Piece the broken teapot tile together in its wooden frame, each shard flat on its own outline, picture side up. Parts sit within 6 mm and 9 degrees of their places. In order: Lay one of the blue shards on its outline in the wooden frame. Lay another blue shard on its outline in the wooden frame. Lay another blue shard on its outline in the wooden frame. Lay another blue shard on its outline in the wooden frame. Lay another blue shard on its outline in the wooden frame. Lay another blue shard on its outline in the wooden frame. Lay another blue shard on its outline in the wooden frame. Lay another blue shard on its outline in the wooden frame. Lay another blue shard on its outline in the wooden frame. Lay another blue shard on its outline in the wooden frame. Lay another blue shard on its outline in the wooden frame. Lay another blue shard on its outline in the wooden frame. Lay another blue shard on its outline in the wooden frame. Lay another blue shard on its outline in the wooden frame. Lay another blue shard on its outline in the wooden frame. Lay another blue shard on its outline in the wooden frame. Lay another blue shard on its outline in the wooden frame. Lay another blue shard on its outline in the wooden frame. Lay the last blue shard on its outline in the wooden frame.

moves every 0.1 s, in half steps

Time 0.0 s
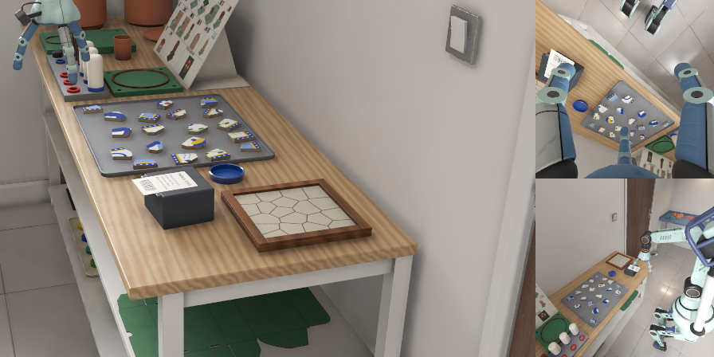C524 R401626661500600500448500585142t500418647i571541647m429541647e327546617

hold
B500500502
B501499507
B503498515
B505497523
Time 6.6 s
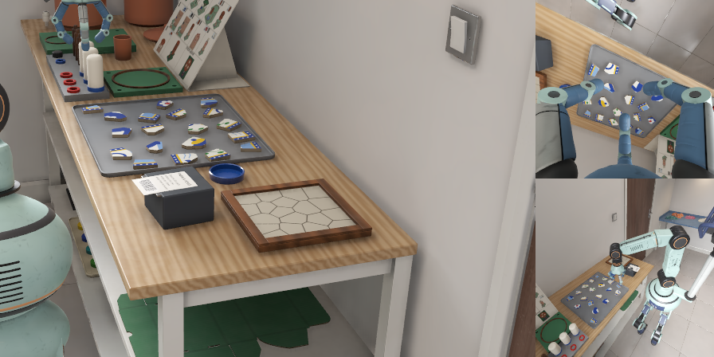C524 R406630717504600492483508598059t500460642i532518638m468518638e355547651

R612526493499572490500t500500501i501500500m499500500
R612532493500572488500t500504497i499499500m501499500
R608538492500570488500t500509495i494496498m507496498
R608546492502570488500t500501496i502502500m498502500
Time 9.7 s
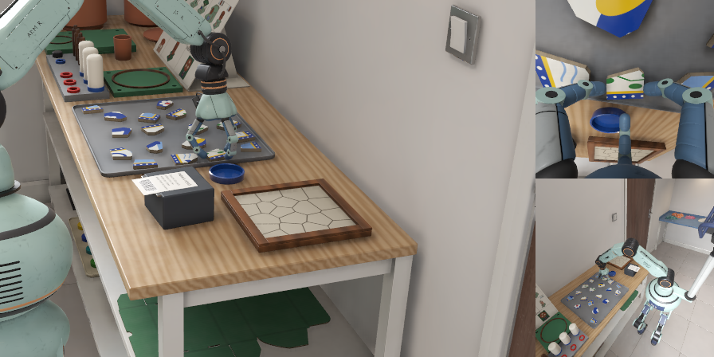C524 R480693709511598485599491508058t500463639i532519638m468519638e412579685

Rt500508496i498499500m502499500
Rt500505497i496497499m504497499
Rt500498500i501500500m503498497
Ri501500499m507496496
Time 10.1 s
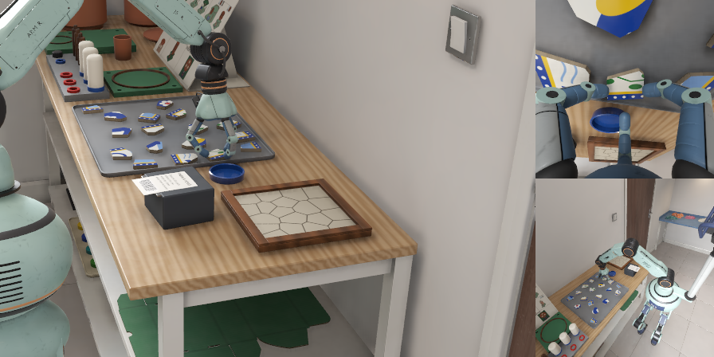C524 R480693709511598485599491508050t500467636i529518637m472516636e412579685

Rt500499501i499498499m500499500
Rt500506496i493495495m503498497
Rt500509495i490494494m504498497
Rt500502498i500499500m503499498
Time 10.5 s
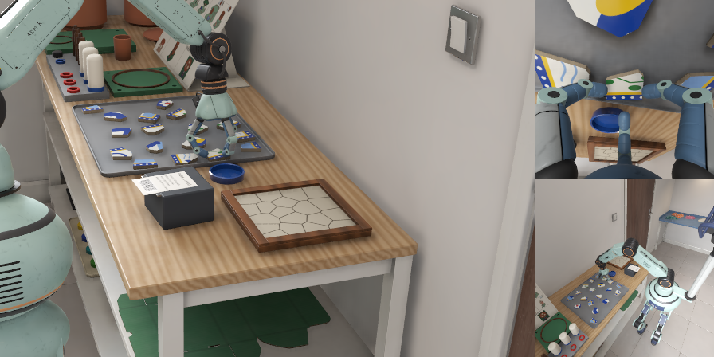C524 R480693709511598485599491508048t500466636i528518635m476514633e412579685

Rt500504499i498495500m504498499
Rt500506498i496492499m505497498
Ri494493497m505497498
Rt500506496i493493495m504497498
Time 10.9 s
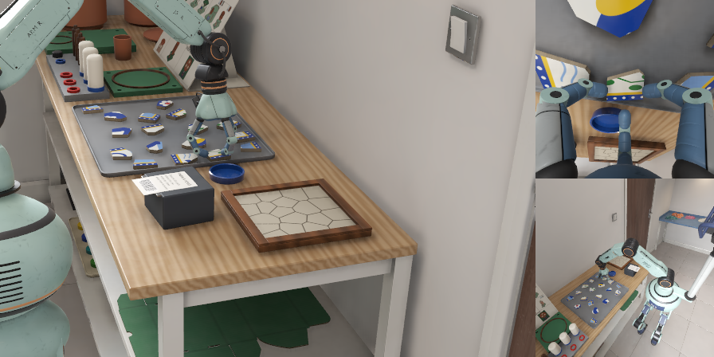C524 R480693709511598485599491508044t500466636i529518636m481511630e412579685

R500496500t500506497
R500492500i493492496m501499500
R500486500
R500482500
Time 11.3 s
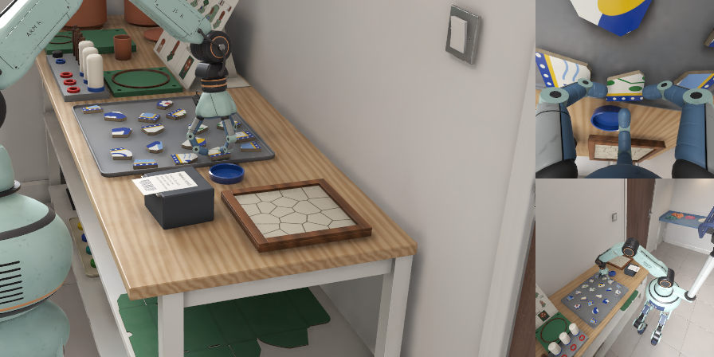C524 R480691709511598485599491508042t500466635i528519635m484509629e412578684

R507480493500496500500
R517482482500490500500
R531482466502482502500
R547482450502474502500i495491496
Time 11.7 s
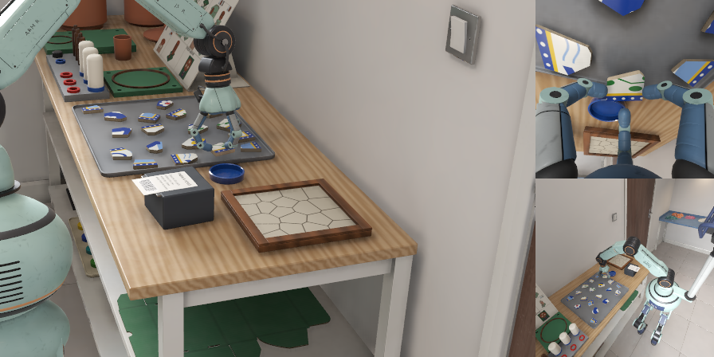C524 R484687705511598486598491515042t500466635i528519635m484509629e412576681

R563486434502466502500
R575492423502460502500
R580496418502456502500
R582498416502454500500
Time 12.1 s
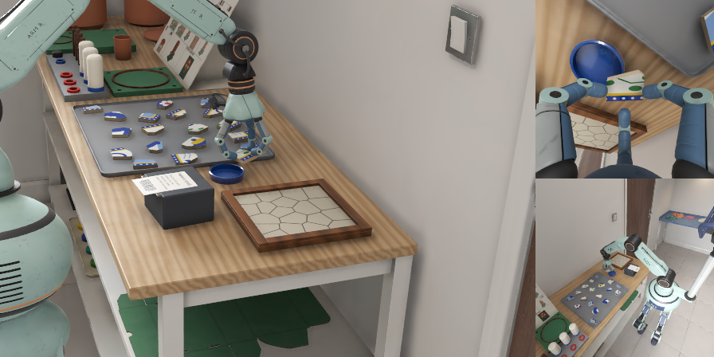C524 R497685691512599490592492539042t500466635i528519635m484509629e420577673

R580500416500456500500
R580500416500456500500
R580500416500454498500
R580500416501454496500
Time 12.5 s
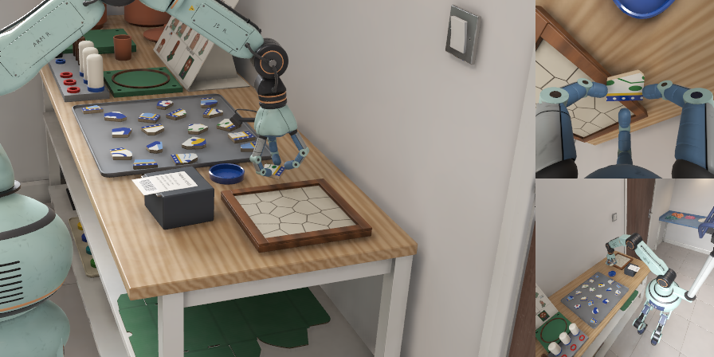C524 R517685671514599497570492571042t500466635i529519635m484509629e431583662

R580500418501456496500
R580500418501456496500
R578502418499456496500
R575502421499458496500
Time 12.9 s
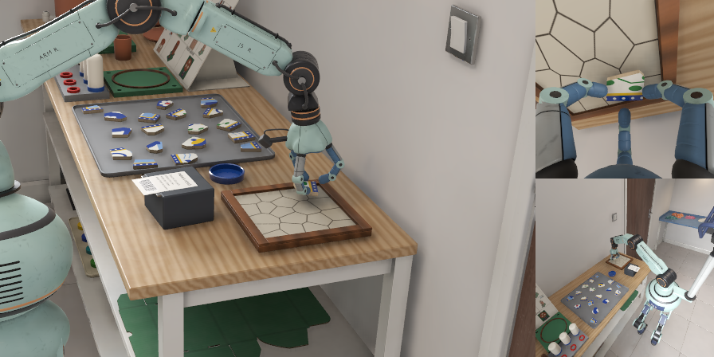C524 R535685652517599502543491590042t500466635i529519635m484509629e442593649

R563504434501464496500
R549506448501472496500i495490496
R533506466499482496500
R519506480499490496500
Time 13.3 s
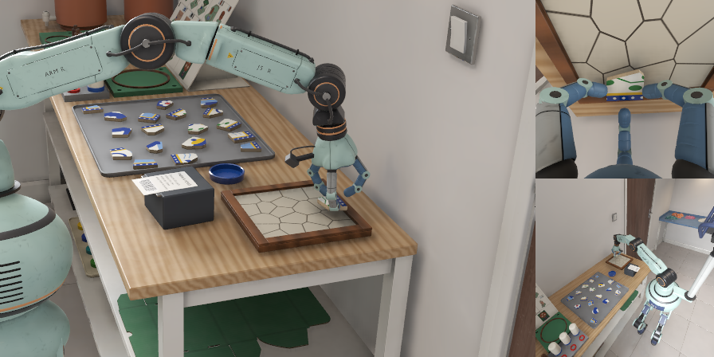C524 R546687641518598506522490597043t500465635i529518635m484509629e450606639

R509502491
hold
R500500502500500500500
hold
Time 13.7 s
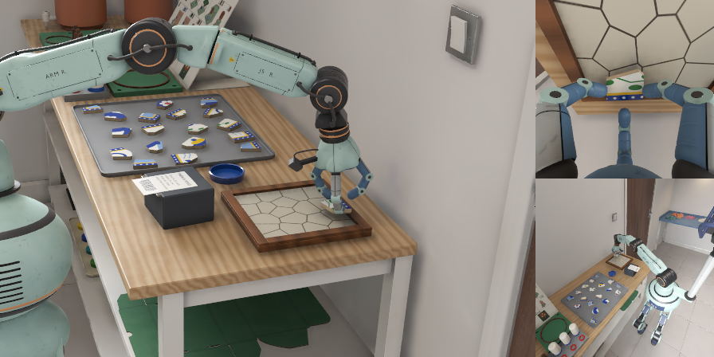C524 R547687639519598506520490597043t500465635i530518635m484509629e450607639

hold
R502506500502500500500
R504510501504500501500
R502514500504502501500
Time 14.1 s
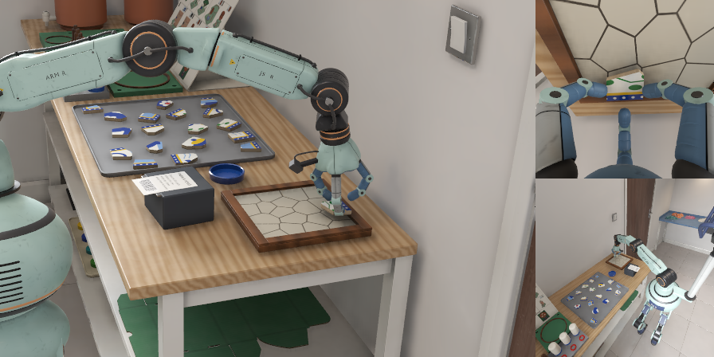C524 R547688640518598507520489597043t500465635i530518635m484509629e451608638

R500512500
R500510500
R500508500
hold
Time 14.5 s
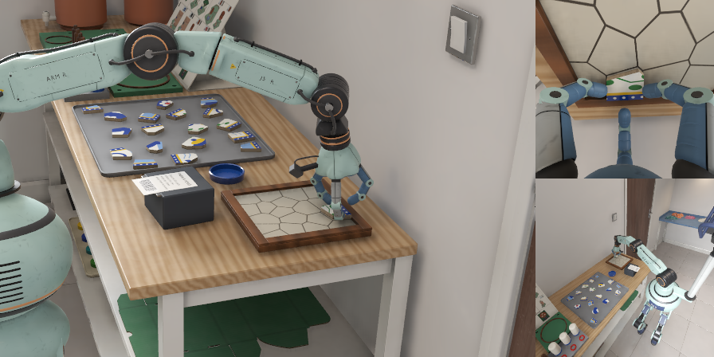C524 R547691640518598508521488597043t500465635i530518635m484509629e451609638

hold
Rt500505498i495494497
R500498500t500502499i498498499
R500496500t500499501i501501501m499501500
R500492500t500496504i503502504m497502500
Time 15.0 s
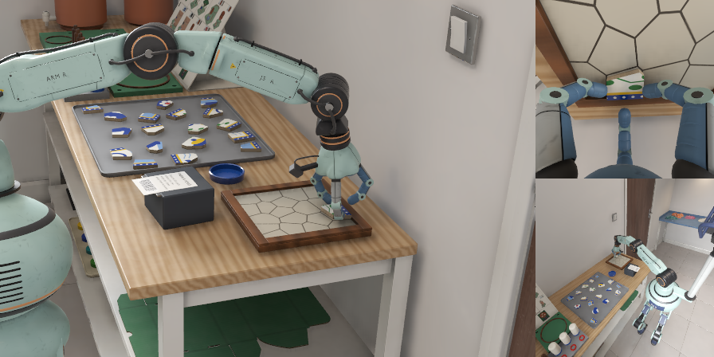C524 R547690640518598508521488597044t500465636i530518635m483509629e451609638

R500488500t500493506i505503506m495503500
R500486502t500498503i502501503m488507507
R492486511502504500500t500501500i499499499m489507507
R483486524502510502500t500501500m491506507
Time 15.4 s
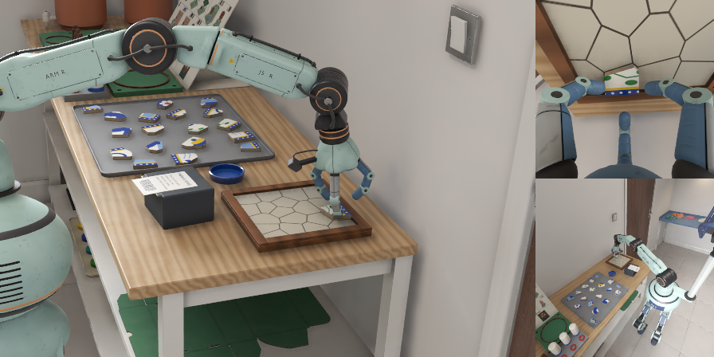C524 R546687641518598508523487596056t500462639i532519638m472516635e450607638

R468484544501518504500t500502498m495503503
R453486566503526506500i500499500
R438490587503536508500
R428494601505544511500
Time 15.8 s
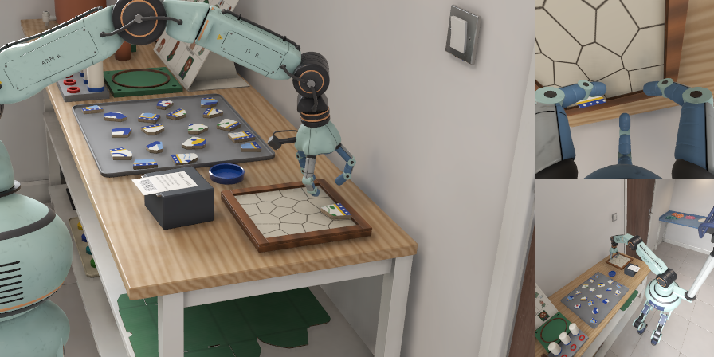C524 R535685657515599507545487588057t500464638i532518638m469518637e444596648

R423498609505546511500
R421498608503546510500
R423498607503546510500
R423500609503548510500
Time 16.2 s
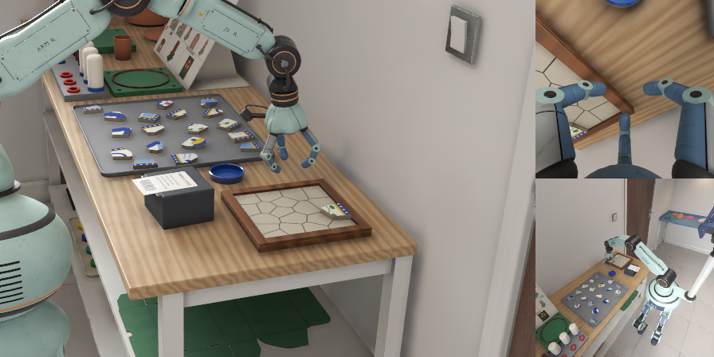C524 R518684681510599504574489566057t500464638i532518638m469518637e434586662

R423500607503548510500
R423500605503546510500
R423500609501546510500
R423500609501546508500
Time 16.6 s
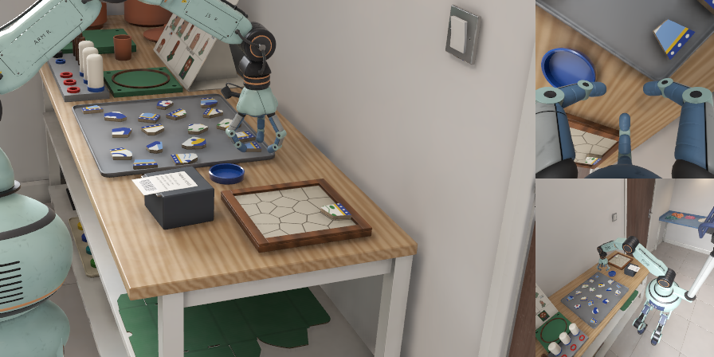C524 R503684702505600502591494540057t500464638i532518638m469518637e425583674

R423500607501548508500
R423498605499548508500
R425498607499546508500
R425500607499546508500
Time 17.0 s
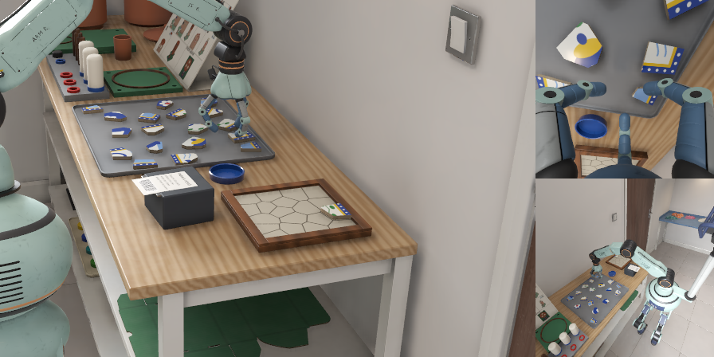C524 R484684729500600500600500502057t500464638i532518638m469518637e417584685

R423500607499548508500
R423500609497548508500
R423500607497546508500
R423502607497548508500
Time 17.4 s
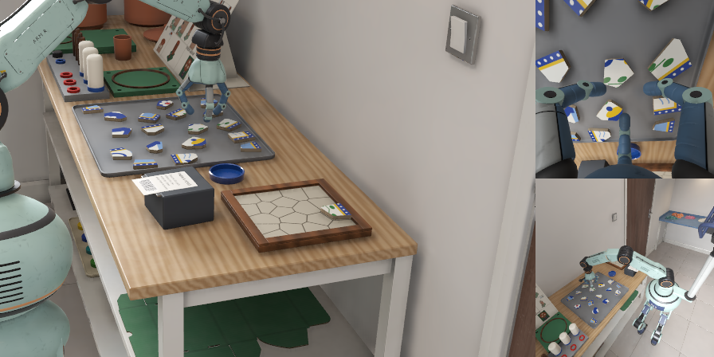C524 R468684749495600498595504470057t500464638i532518638m469518637e411589696

R425506605495546505500
R430510602495544505500
R442518583495536505500
R455524563497528504500
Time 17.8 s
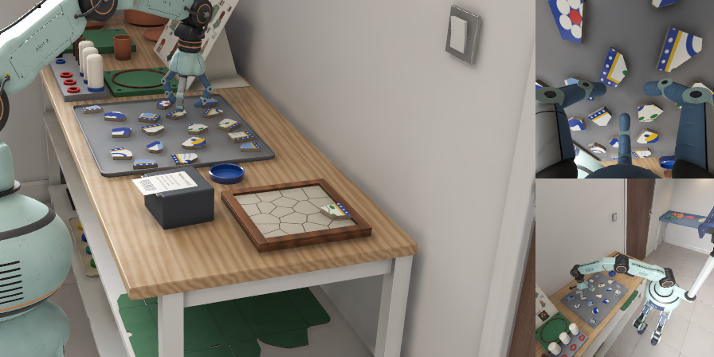C524 R452687772490599496579505439057t500464638i532518638m469518637e407602706

R473524539500518502500
R485518522500510500500
R495508509500504500500
hold
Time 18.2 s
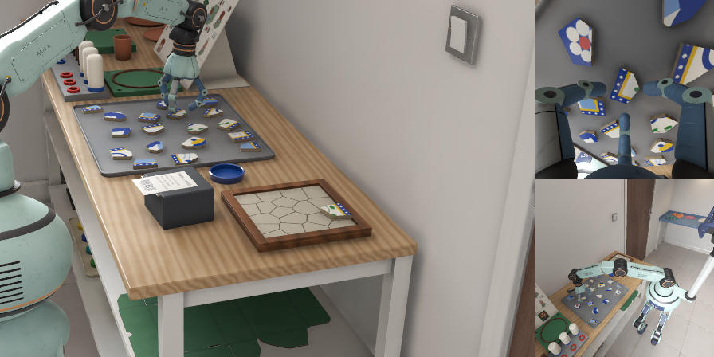C524 R449690777490599496575505434057t500464638i532518638m469518637e406608710

hold
R500500500
Rt500502498i496498495m503498495
R498504500t500504497i499499500m501500500
R498510498t500501500i499500500
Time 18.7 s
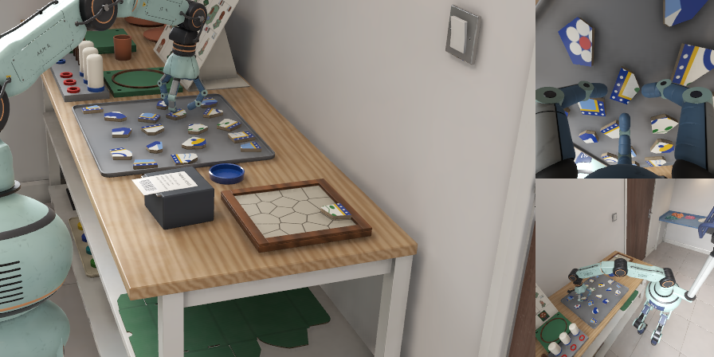C524 R448691777489599496575506434052t500466636i530517636m471517636e406608710

R498518498t500501499i499499498m501500498
R500522500t500501500i499499499m501499499
R500520500t500499501
R500514500t500500499i499500498m500499498
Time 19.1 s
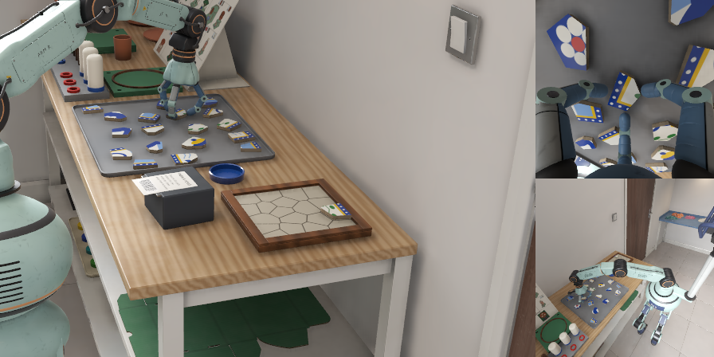C524 R448695777489599496575506434051t500466636i529516635m471517635e406609710

R500508500t500500499i499500499m500500499
Rt500501499
Rt500501498i500500499m500500499
Rt500501498
Rt500505498i496498499m504498499
hold
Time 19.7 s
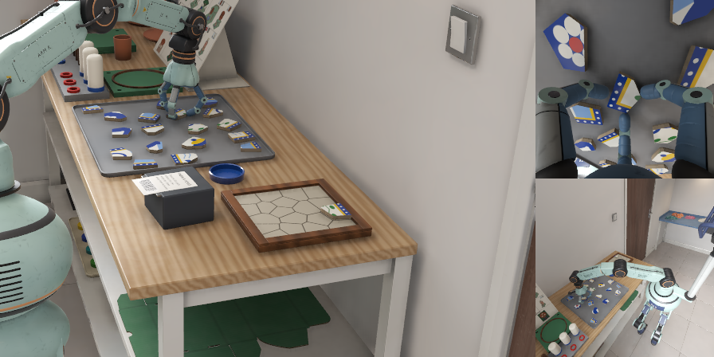C524 R448695777489599496575506434048t500468633i528516633m472516633e407609710

Rm504498500
Ri495497500m502499500
Ri499500500m500500499
Rt500504500m499500500
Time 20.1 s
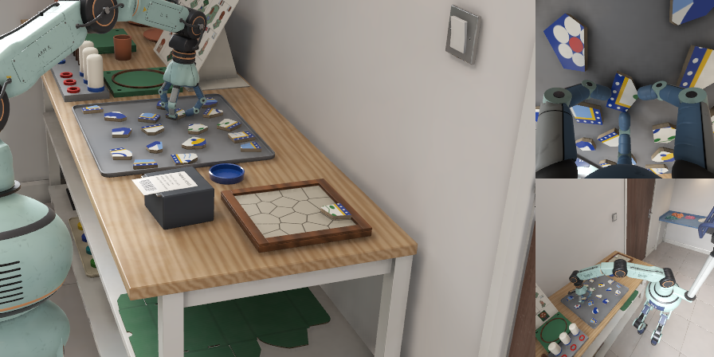C524 R448695777489599496575506434042t500471633i524514633m475514633e407609710

Rt500504499i497498498m503498499
Rt500506498i494496497m506497498
Rm507496497
R500498500t500504498m506497498
R500494500i496497498m505497498
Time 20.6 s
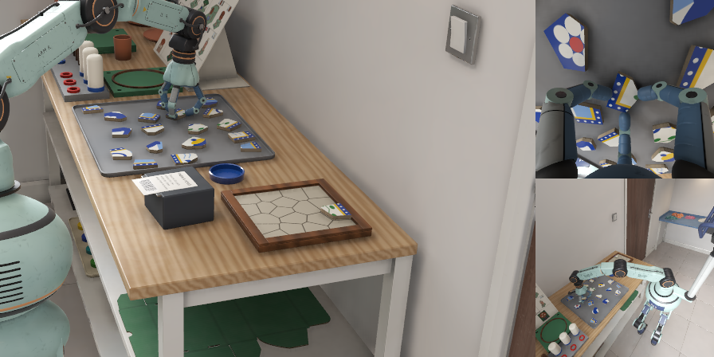C524 R448695777489599496575506434040t500472633i524514633m475515633e407609710

R500486500
R502480498
R507478491500496500500
R513478480500490500500
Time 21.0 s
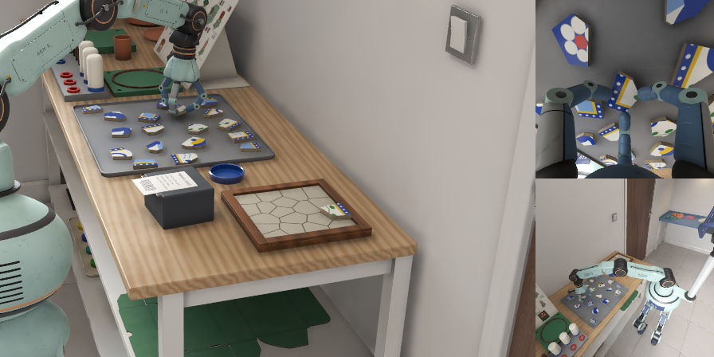C524 R449692776490599496575506434040t500472633i524514633m475515633e407607709

R526476459502480500500
R541476437504470499500
R556482417504460499500
R568490400503452496500
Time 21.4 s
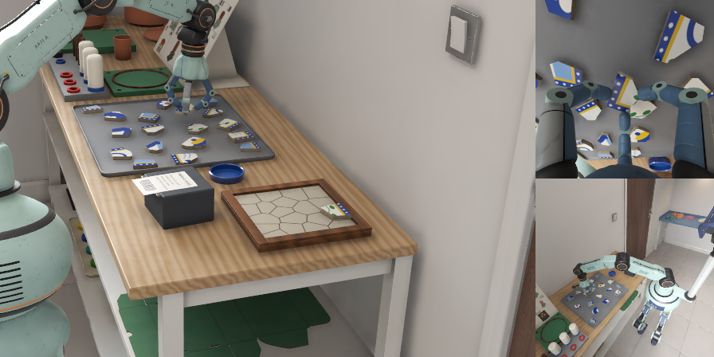C524 R457687763491600497588506453040t500472633i524514633m475515633e408596703

R573496395503450496500t500505497m506497497
R571498392502448498500i495497498
R571500394502448498500m507496497
R571500392503448496500
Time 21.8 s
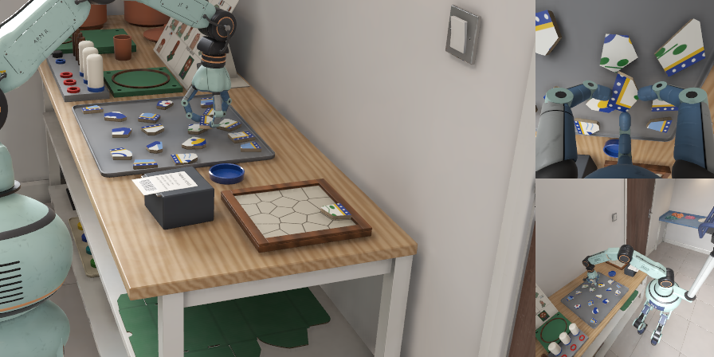C524 R473687740494600497599505490040t500473633i524514633m475515633e414588693

R571500392503448496500m506496497
R571500394500448498500
R573500393501446496500
R571500394501448496500
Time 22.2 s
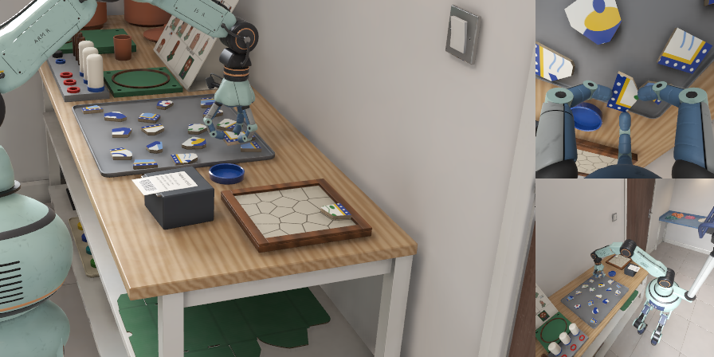C524 R489687716498600497596503530040t500473633i524514633m475515633e421585682

R571500394499448496500
R571500394498448498500
R571500394498448498500
R571500394499448496500
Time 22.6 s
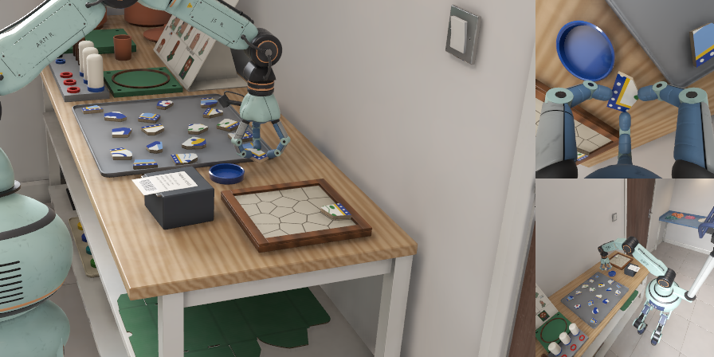C524 R505687692501600497577501564040t500473633i524514633m475515633e429585671

R571500394499448496500
R571500394497448496500
R570500396497448496500
R570500396496448497500
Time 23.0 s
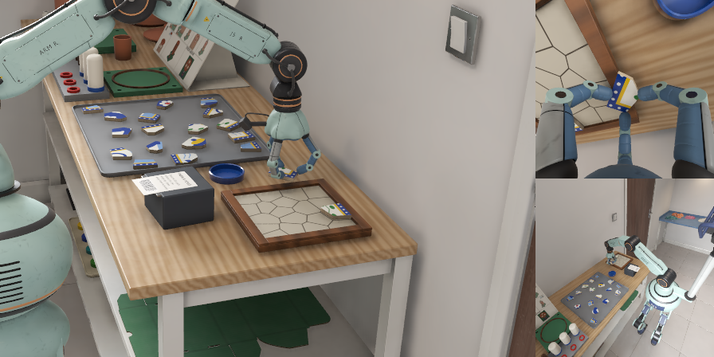C524 R521687669505600497546501589040t500473633i524514633m475515633e438590659

R571500394496450497500
R571500394497450496500
R570502396495450495500
R568504400495450495500
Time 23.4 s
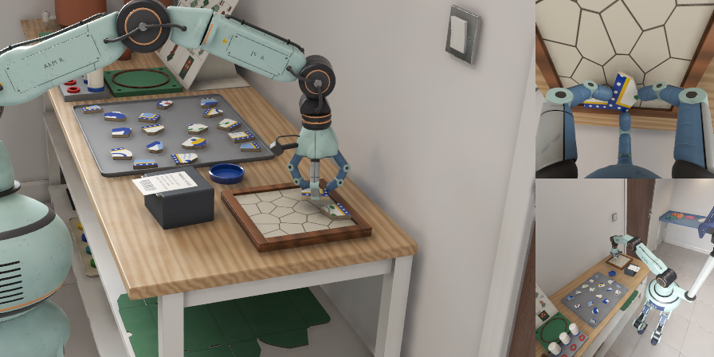C524 R536687645508600497509503600040t500473633i524514633m475515633e447601646

R556508417496458497500
R543508433496468497500
R532508456496478497500
R519506476498488498500i496497498m506497497
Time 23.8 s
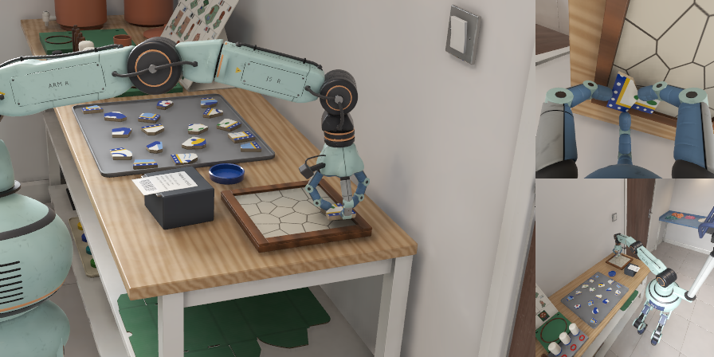C524 R546688630510599497483505598040t500473633i524514633m475515633e453617635

R510504489t500504498i497498499m505497498
hold
hold
R500504502500502498500
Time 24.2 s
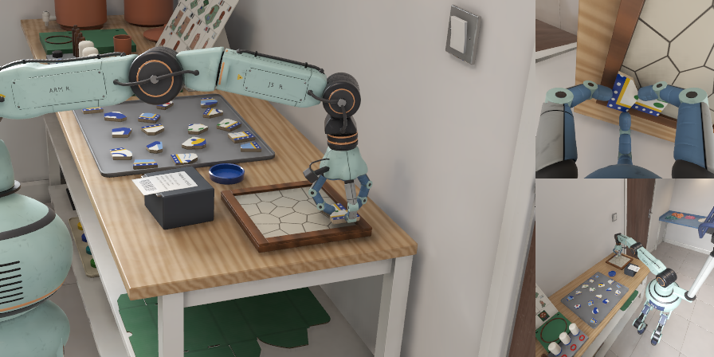C524 R547689629511599497481505598041t500473633i524515633m475515633e454620634

R500506500
R498510500502502498500
R500514500
R500512500500500500500
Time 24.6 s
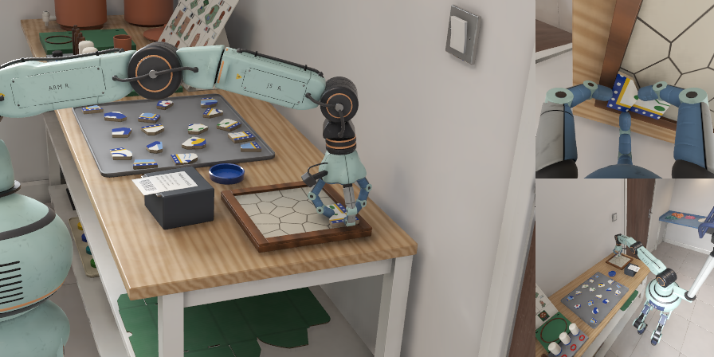C524 R547691629512599498483504598040t500473633i524515633m475515633e453618634

R500510500
Ri496498500m506497497
R502508500t500505497i496497500m507497496
Rt500506497m508497496
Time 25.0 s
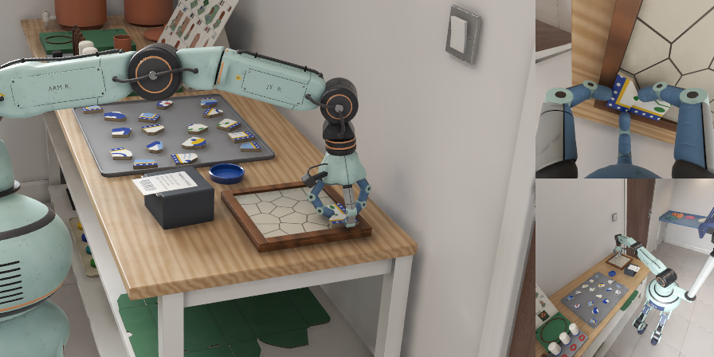C524 R547691629511599498483504598041t500472633i524515631m475515633e454618634

hold
hold
R500508500497498494500
R498506502495496489500
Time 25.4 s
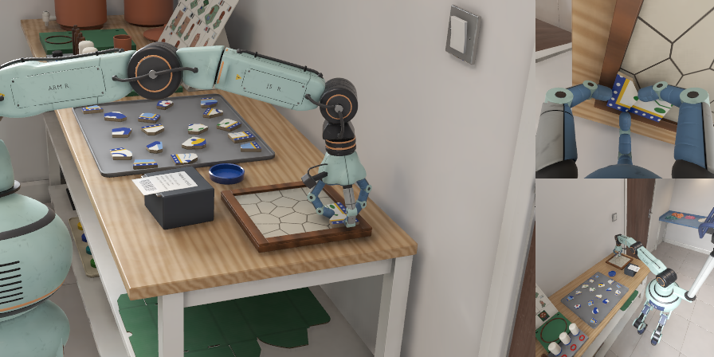C524 R547691629513599497482505598041t500472633i524514631m475515633e453616635

R498506502497498492500
hold
R500508500
hold
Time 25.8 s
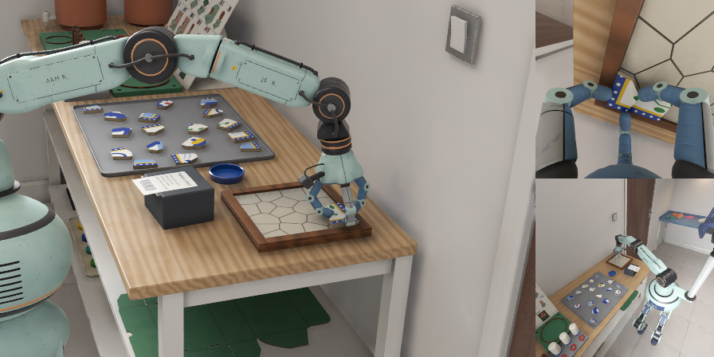C524 R547691629517598496481507598041t500472633i524514631m475515633e451610636

hold
R500504500
R500500500498502498500
R500504500
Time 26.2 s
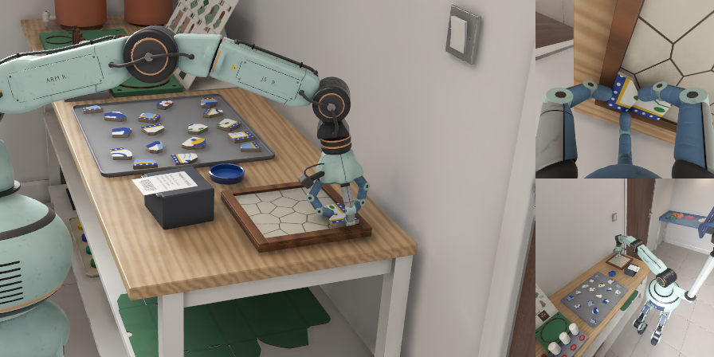C524 R547691629517598496482507598040t500472633i524514632m475515633e451610636

R500508500
hold
R500510500
hold
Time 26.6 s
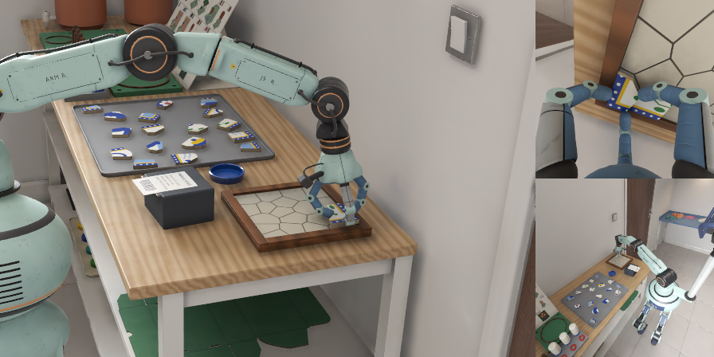C524 R547691629518598496482508598040t500472633i524514632m475515633e451609636

hold
hold
R498504500500500502500
R498500500
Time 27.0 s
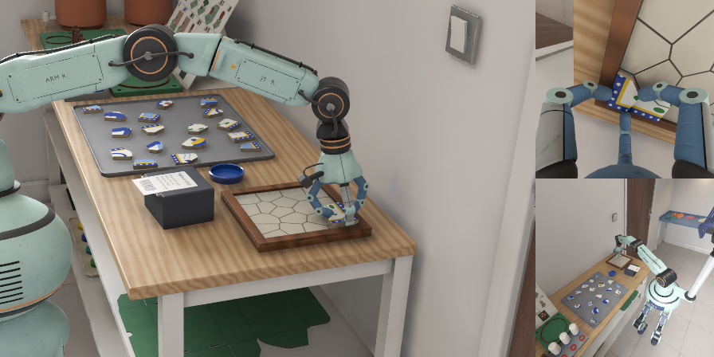C524 R547691629517598496482507598040t500472633i524514632m475515633e451610636

R498500500500500502500
R500502500
R500502500t500504498i496497498m504497497
R500504500
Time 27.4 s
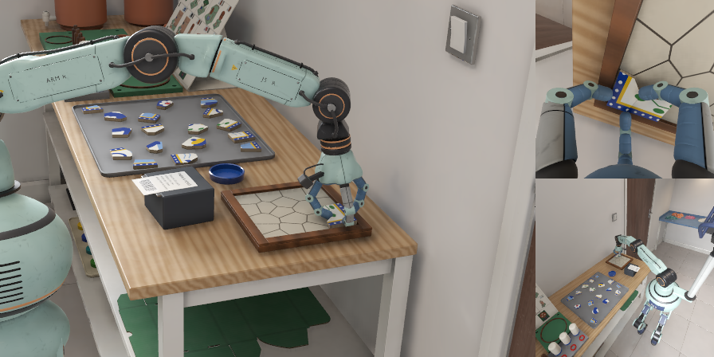C524 R547691629516599496482507598040t500473633i525515634m476515632e451610636

R500506500
hold
R500504500
R502502500t500502499m500499501
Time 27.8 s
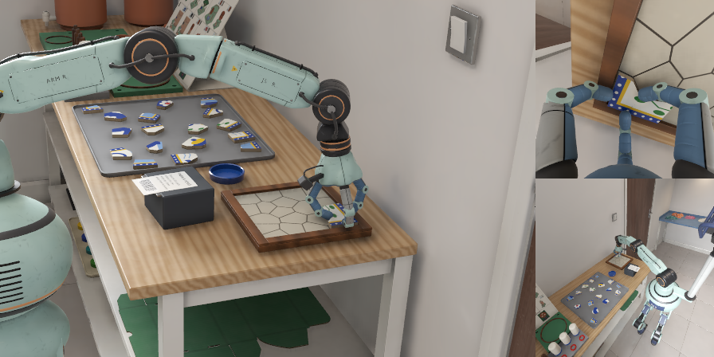C524 R547692629516599496482507598036t500474633i523515633m480513630e451611636

Ri498497499
Rm499500501
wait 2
Rt500501499i499498500
R500500500t500500501i499500500
R500498500t500498500i502501500m498501500
R500494500t500495500i504502500m496502500
